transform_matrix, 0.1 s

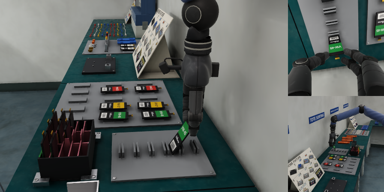R 824 -439 84, 2 2 -100, 39 92 3, 38, tips 0 -31 176, 15 32 178, -15 27 177. Camera 535 -1006 416, 25 89 -39, 96 -27 0
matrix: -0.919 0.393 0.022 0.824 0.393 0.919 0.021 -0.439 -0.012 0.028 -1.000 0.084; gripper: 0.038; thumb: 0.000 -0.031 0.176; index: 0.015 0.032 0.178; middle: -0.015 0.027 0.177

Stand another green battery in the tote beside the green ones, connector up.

matrix: -0.919 0.394 0.009 0.791 0.394 0.919 0.022 -0.435 0.000 0.024 -1.000 0.100; gripper: 0.022; thumb: 0.000 -0.028 0.175; index: 0.015 0.025 0.177
